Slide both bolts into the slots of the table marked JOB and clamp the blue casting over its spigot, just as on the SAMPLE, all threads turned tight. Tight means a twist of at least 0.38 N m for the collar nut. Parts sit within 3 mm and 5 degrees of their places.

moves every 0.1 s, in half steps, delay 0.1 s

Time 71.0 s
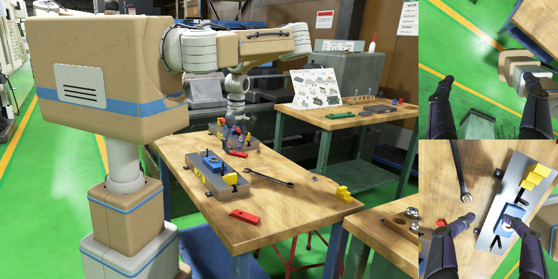C521 R523599499500600500426500432049t500467646i500533647e558505468 L384569584500600500587500450126t500575646i500426647e337486563

R548500478502502499500
R577500465502506499500
R600502457500510500500
R615504451500510500500
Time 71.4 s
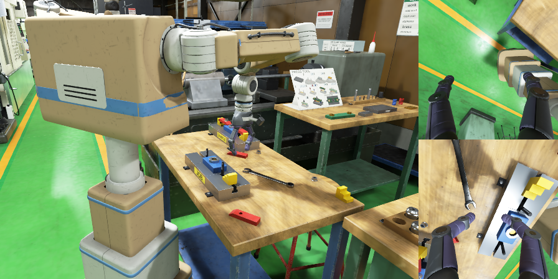C521 R531600496500600500425500434049t500467646i500533647e562506459 L384569584500600500587500450126t500575646i500426647e337486563

R619504449500510500500
R621504451499512498500e512502420
R619502451499514498500e505498438
R619502451499514498500
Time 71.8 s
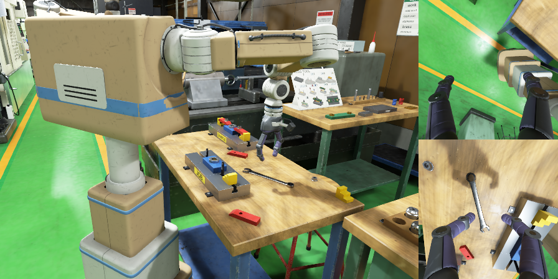C521 R556601486499600500420499440049t500467646i500533647e566507439 L384569584500600500587500450126t500575646i500426647e337486563

R619502449501514498500
R621506449499514498500
R617504450499512498500
R617504452499512498500
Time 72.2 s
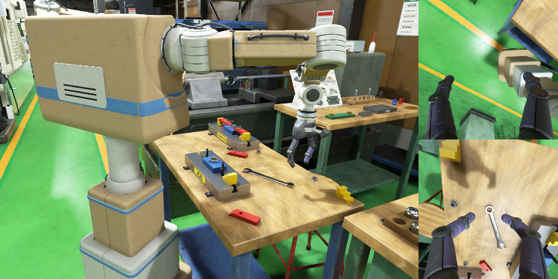C521 R580602475499600500414499448049t500467646i500533647e566508430 L384569584500600500587500450126t500575646i500426647e337485563

R620504453501512498500
R610516456499510498500
R597530460499510496500
R562544476
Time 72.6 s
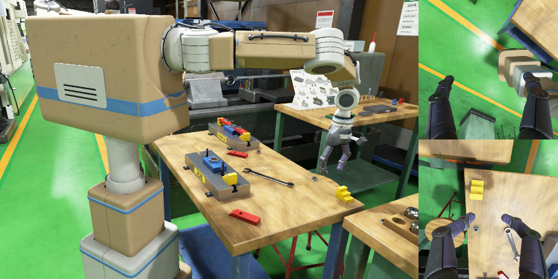C521 R604604465498600500410499456049t500467646i500533647e567511435 L384569584500600500587500450126t500575646i500426647e337485563

R525546493499504496500
R504532499
hold
hold
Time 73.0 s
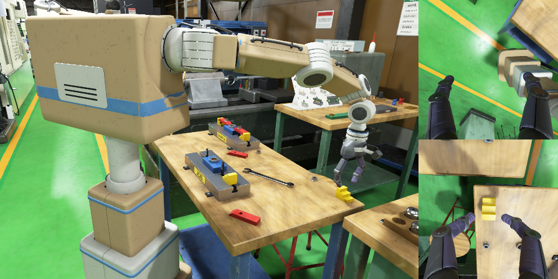C521 R613613462500600500409499459049t500467646i500533647e565519445 L384569584500600500587500450126t500575646i500426647e337485563

hold
hold
hold
hold
R494496502
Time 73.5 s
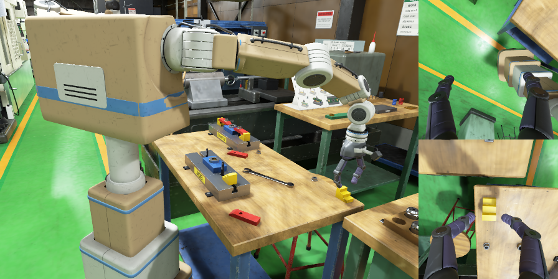C521 R613613462500600500409500459049t500467646i500533647e565519445 L384569584500600500587500450126t500575646i500426647e337485563

R493496504
hold
hold
hold
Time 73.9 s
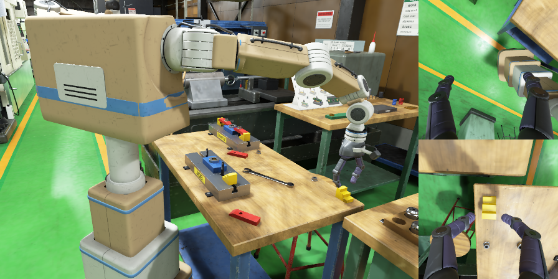C521 R613613463500600500409500459049t500467646i500533647e565519445 L384569584500600500587500450126t500575646i500426647e337485563

R493514498
R492534500
R494544500
R496542499
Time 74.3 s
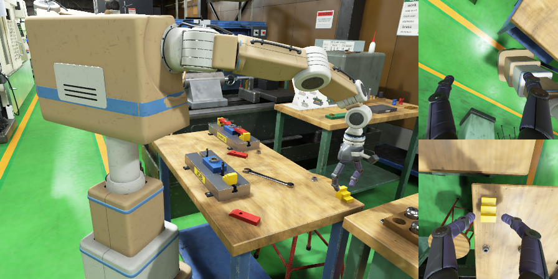C521 R612618463500600500409500459049t500467646i500533647e565521446 L384569584500600500587500450126t500575646i500426647e337485563

R496524499
hold
R497496497
R497496497
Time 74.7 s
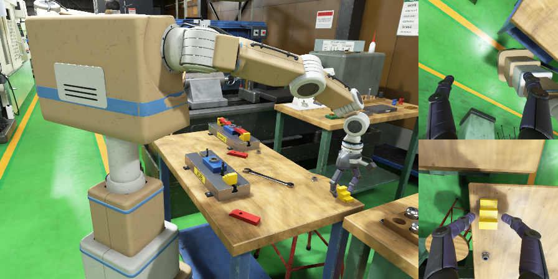C521 R612623463500600500409500459049t500467646i500533647e563527449 L384569584500600500587500450126t500575646i500426647e337485563

hold
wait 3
R497496497
hold
hold
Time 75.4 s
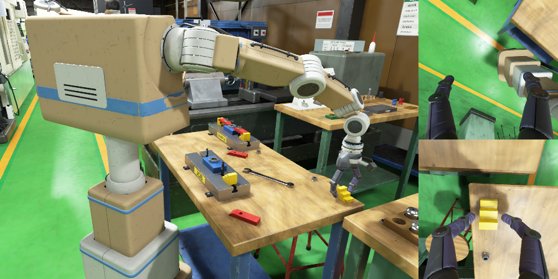C521 R612623463500600500409500459049t500467646i500533647e563527449 L384569584500600500587500450126t500575646i500426647e337485563

hold
Rt500512500i500488500
hold
Rt500512500i500487500
Rt500507498i500489497
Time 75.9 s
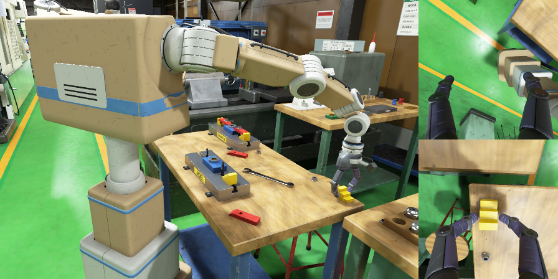C521 R612623463500600500409500459033t500476646i500525647e563527449 L384569584500600500587500450126t500575646i500426647e337485563

Rt500515494i500478491
R495496497t500520491i500470486
R495484497t500519492i500473488
R495462497t500521492i500471487
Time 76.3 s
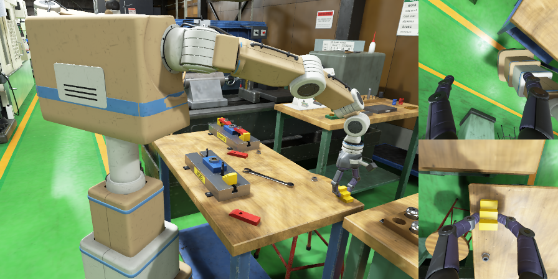C521 R612623463500600500409500459026t500479646i500521646e563527448 L384569584500600500587500450126t500575646i500426647e337485563

R496430499i500470486
R494398500t500521491
R476392509501502502500
R444402524
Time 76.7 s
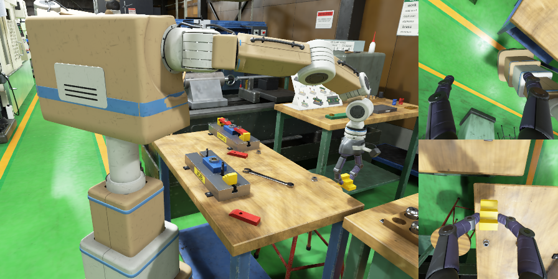C521 R612608463501600500409500459026t500479646i500521646e566517442 L384569584500600500587500450126t500575646i500426647e337485563

R413430539500500500500
R394462551
R385486556
R382496559
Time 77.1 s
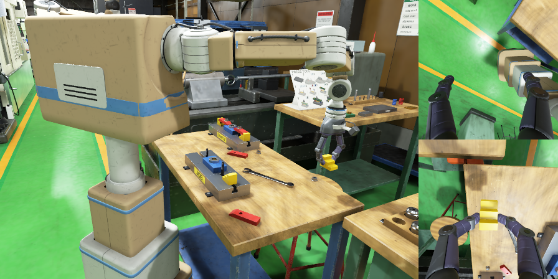C521 R595597472501600500409501459026t500479646i500522646e566508431 L384569584500600500587500450126t500575646i500426647e337485563

R383496558
R383498558e499496540
R382498559e500494552
R381496557e496484566
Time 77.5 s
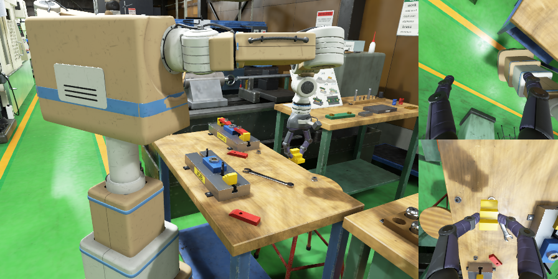C521 R572597484501600500409501459026t500479646i500522646e567508434 L384569584500600500587500450126t500575646i500426647e337486563

R381496557e488484582
R383496556e482490590
R383496558e480498591
R383496556e470502598
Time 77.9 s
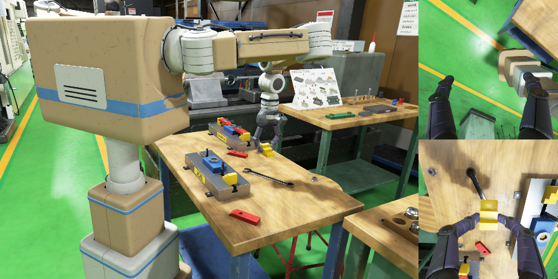C521 R549597496501600500409501459026t500479646i500522646e565505449 L384569584500600500587500450126t500575646i500426647e337486563

R383496556e457490606
R387496555e447484605
R387496555e439492601
R387496555e433502594
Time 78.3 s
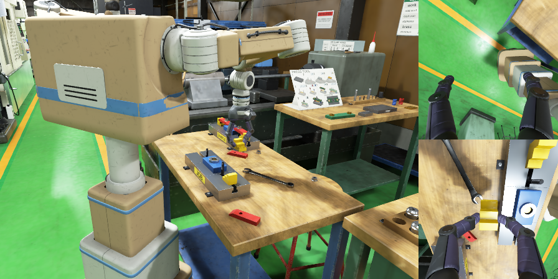C521 R525597509501600500409501459026t500479646i500522646e557504470 L384569584500600500587500450126t500575646i500426647e337486563

R387496555e422504591
R385496556e411498588
R396512551e409500574
R412538542e416522562
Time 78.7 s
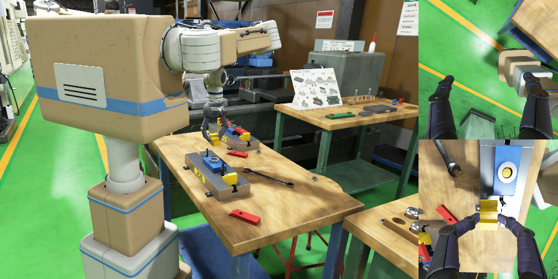C521 R502597521501600500409500459026t500479646i500522646e541503489 L384569584500600500587500450126t500575646i500426647e337485563

R439554528e441544542
R473554514e470552519
R496546499e491544505
R503516497e497516503
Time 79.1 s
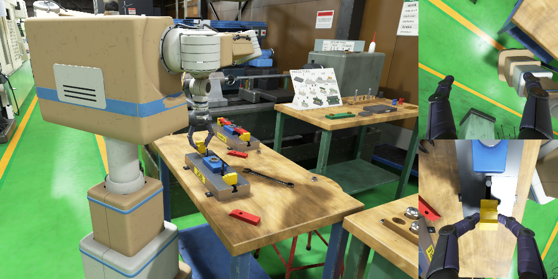C521 R491609526500600499409500460026t500479646i500521646e528511498 L384569584500600500587500450126t500575646i500426647e337486563

hold
hold
hold
R501496498
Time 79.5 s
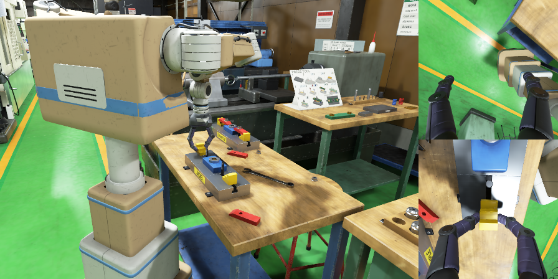C521 R491610526500600500409500459026t500479646i500522646e528513498 L384569584500600500587500450126t500575646i500426647e337486563

hold
R505498496
hold
hold
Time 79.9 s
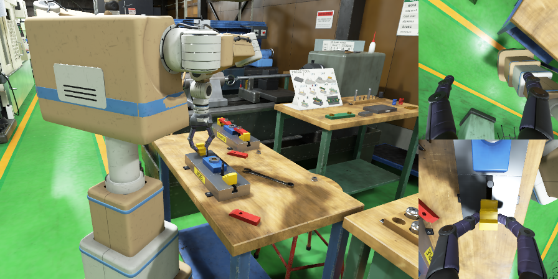C521 R492610526500600500409500459026t500479646i500522646e528513498 L384569584500600500587500450126t500575646i500426647e337486563

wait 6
R501498496501498502500
R503502495499498504500
R503504495
R501504496
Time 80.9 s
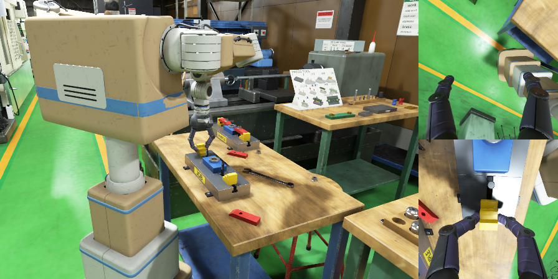C521 R492611526499600500409499459026t500479646i500522646e529513498 L384569584500600500587500450126t500575646i500426647e337486563

R499502496
hold
R501498498
R501500498
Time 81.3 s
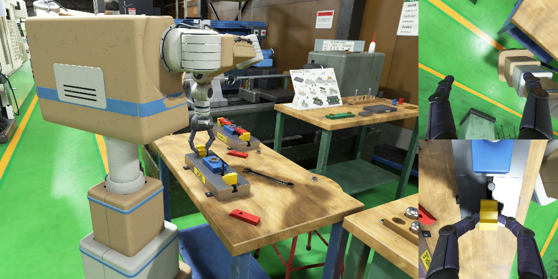C521 R492612526498600499409498459026t500479646i500522646e529514498 L384569584500600500587500450126t500575646i500426647e337486563

hold
hold
hold
R501498498t500510497i500484495
Rt500501500i500499500
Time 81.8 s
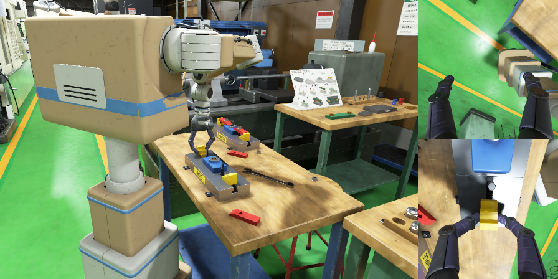C521 R492613526498600499409498459026t500479646i500522646e529515498 L384569584500600500587500450126t500575646i500426647e337486563

Rt500498500i500502500
R501494496t500496500i500504500
R503474497501500498500t500491500i500507500
R511452503501508498500t500491500i500507500
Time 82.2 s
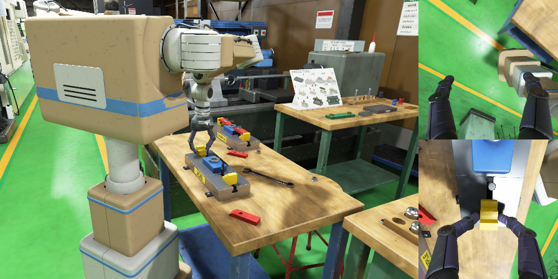C521 R492612526498600499409498459033t500476646i500525647e529515498 L384569584500600500587500450126t500575646i500426647e337486563

R535450519501544498500t500494500i500505500
R561460532499580498500t500498500i500502500
R573478537500602500500
R571490538500608500500e510494493
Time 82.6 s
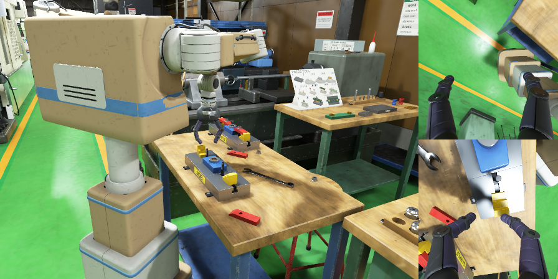C521 R500603531500600500400500495046t500469646i500531647e532510496 L384569584500600500587500450126t500575646i500426647e337486563

R568498535500610500500e505500496
R564496534500608500500e502508499
R563498532500610500500e498512499
R561498532501608498500e488504508
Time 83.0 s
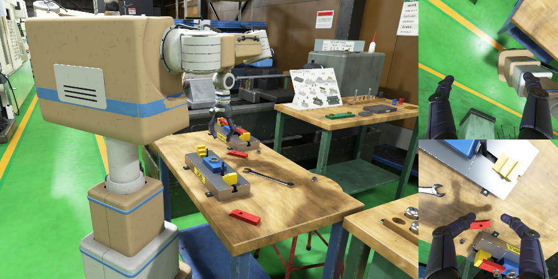C521 R514603539499600500425500567046t500469646i500531647e535511494 L384569584500600500587500450126t500575646i500426647e337486563

R561500532501608498500e482512511
R562504534502610499500e476520517
R558524529500608500500e461540517
R548542524502600499500e449554525
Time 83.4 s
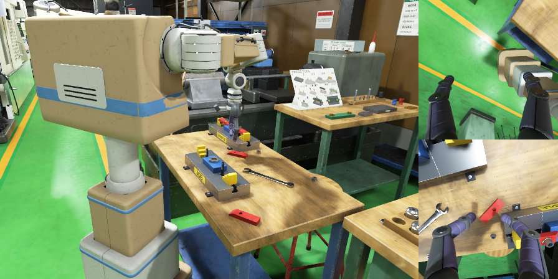C521 R527604546500600500493500600046t500469646i500531647e532513496 L384569584500600500587500450126t500575646i500426647e337486563

R530552512501582498500e443558520
R513548502501560498500e448548515
R501532498502534499500e465534510
hold
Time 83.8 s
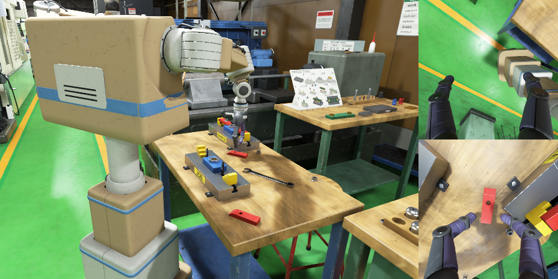C521 R532614549500600499545501589046t500469646i500531647e523523500 L384569584500600500587500450126t500575646i500426647e337486563

hold
hold
hold
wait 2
R497496488
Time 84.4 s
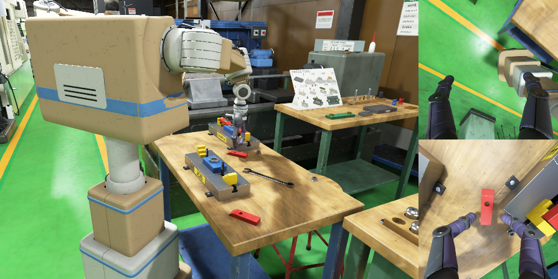C521 R532615549500600500547500588046t500469646i500531647e521524500 L384569584500600500587500450126t500575646i500426647e337486563

hold
hold
hold
R497516490500502500500
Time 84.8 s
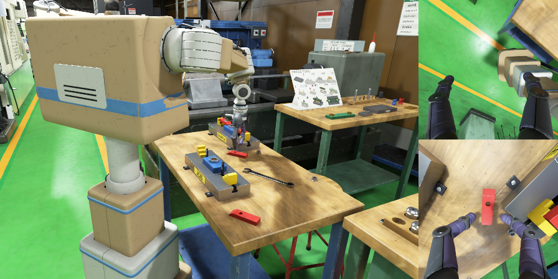C521 R532615549500600500547500588046t500469646i500531647e523524499 L384569584500600500587500450126t500575646i500426647e337486563

R496536487500506500500
R497548488500506500500
R500542492
R499524496
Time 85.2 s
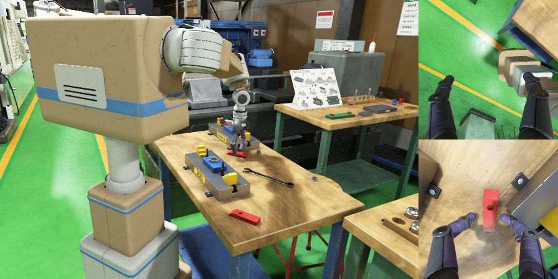C521 R532623548500600500550501587045t500469646i500530647e519529500 L384569584500600500587500450126t500575646i500426647e337486563

hold
hold
Ri500503500
Rt500506500i500495500
Rt500512500i500489500
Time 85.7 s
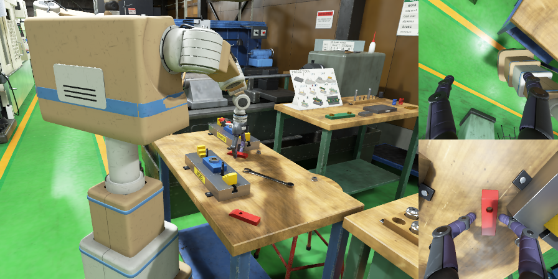C521 R532625548500600500550500586042t500469646i500527647e515532500 L384569584500600500587500450126t500575646i500426647e337486563

Rt500512500
Rt500505500i500495500
hold
Rt500511496i500484494
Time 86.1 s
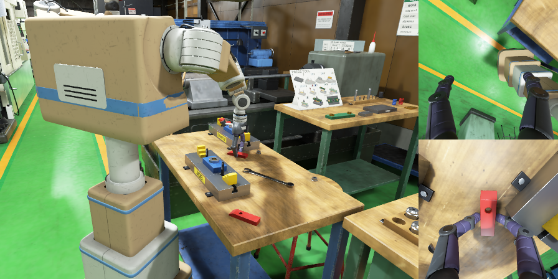C521 R532625548500600500550500587025t500478647i500520647e515532500 L384569585500600500587500450126t500575646i500426647e337486563

Rt500521491i500471486
Rt500525488i500465481
R497492490t500521491i500469485
R497474490t500514495i500478491
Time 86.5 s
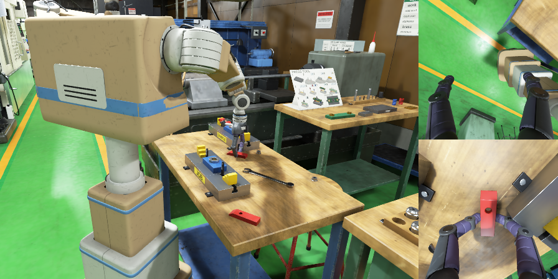C521 R532625548500600500550500587022t500480646i500519646e515532500 L384569584500600500587500450126t500575646i500426647e337486563

R500448492e548458495
R502416491t500517493i500474488e568438489
R502396491t500520492i500471486e561426489
R500404492t500522490i500468484e538434493
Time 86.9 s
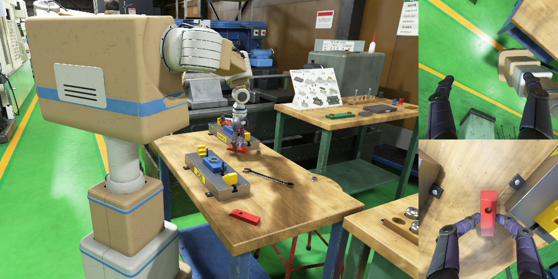C521 R532617548500600500550500587022t500480646i500519646e524525499 L384569584500600500587500450126t500575646i500426647e337485563

R498428492i500467483e514450498
R498460494e501472502
R498482494
hold
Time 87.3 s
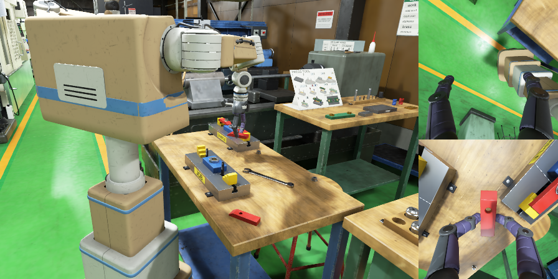C521 R532602548500600500550500587022t500480645i500518646e530514497 L384569584500600500587500450126t500575646i500426647e337486563

hold
hold
hold
R501498496
hold
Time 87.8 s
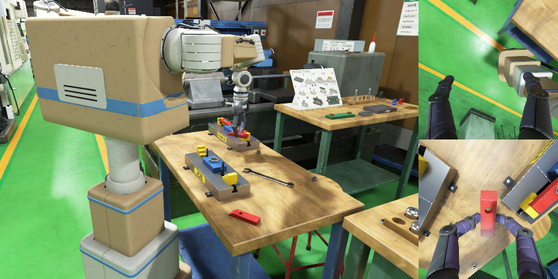C521 R532602548500600500550500587022t500480645i500518646e530514497 L384569584500600500587500450126t500575646i500426647e337486563

hold
hold
B496500498
B484501492
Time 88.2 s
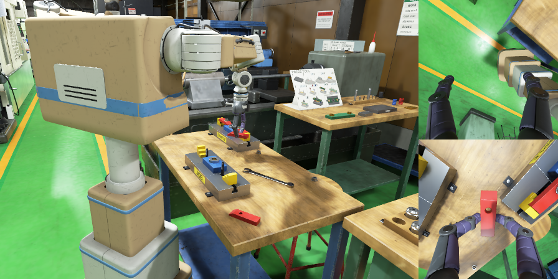C521 R532602548500600500550500587022t500480645i500518646e530514497 L384569584500600500587500450126t500575646i500426647e337486563

B467502484
B454503477
B448503474
R497496488 B450503475
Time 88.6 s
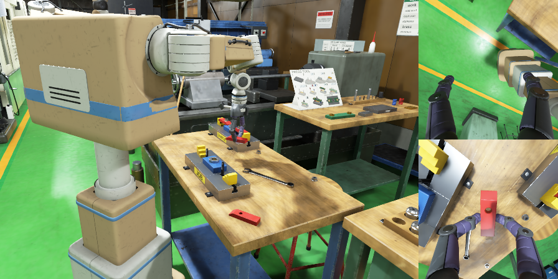C521 R528602531500600500554500584022t500480645i500518646e526513483 L382569574500600500584500446126t500575646i500426647e334486556

B459502479
B474501486
hold
hold
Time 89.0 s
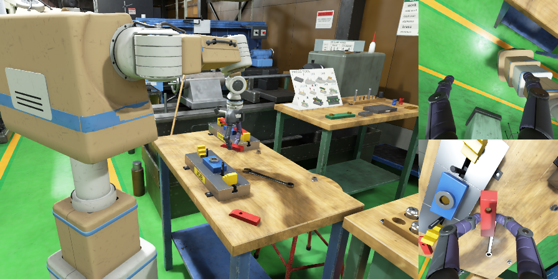C521 R523602513500600500558500581022t500480645i500518646e516514464 L379569564500600500581500442126t500575646i500426647e332486549

hold
hold
hold
hold
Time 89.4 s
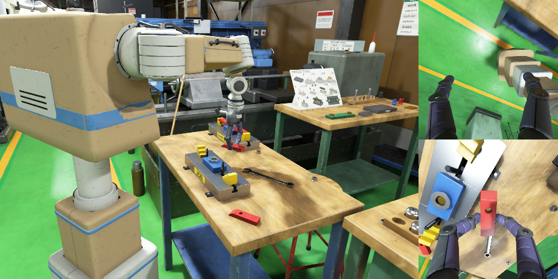C521 R523602514500600500558500581022t500480645i500518646e516514463 L380569565500600500581500442126t500575646i500426647e331486548

hold
hold
hold
hold
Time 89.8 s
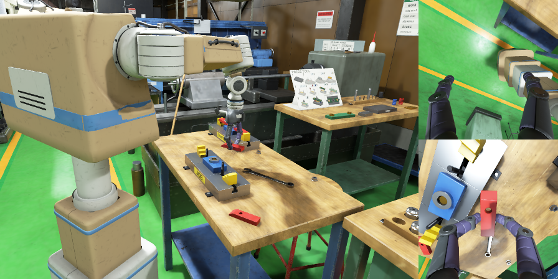C521 R523602514500600500558500581022t500480645i500518646e517514463 L380569565500600500581500442126t500575646i500426647e331486548

R495486495500480500500
R488478495500456500500e495476505
R476478496502430499500e498468501
R465486495500410500500e493472506
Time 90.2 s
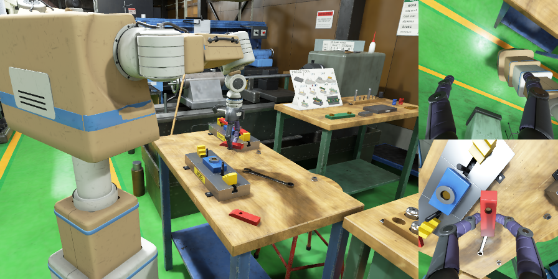C521 R522600514500600500540500591022t500480645i500518646e517512463 L380569565500600500581500442126t500575646i500426647e331486548

R462490496500398500500e490484507
R461494494500394500500e485484506
R464490498500392500500
R463494496500392500500
